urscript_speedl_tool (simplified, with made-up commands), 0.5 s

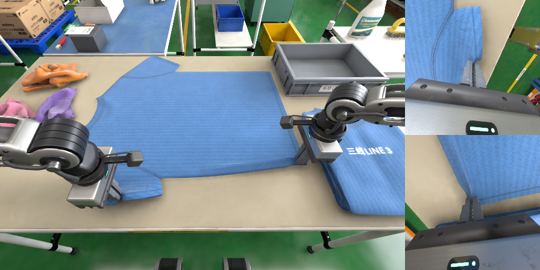R 276 456 263, 0 100 0, 0 0 100, 4. L -208 436 157, 0 100 0, 0 0 -100, 4. Base. Head 0 53. Camera 483, 0 80 60, 100 0 0

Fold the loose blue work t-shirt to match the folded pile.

right: speedl(in_tool([0.001, 0.001, -0.006, 0.00, 0.00, 0.00]), a=5)
right: rq_move(255)
left: speedl(in_tool([0.001, -0.004, -0.014, 0.00, 0.00, 0.00]), a=5)
left: rq_move(241)
set_base([0.000, 0.000, 0.000])
set_head([0.00, 0.00])
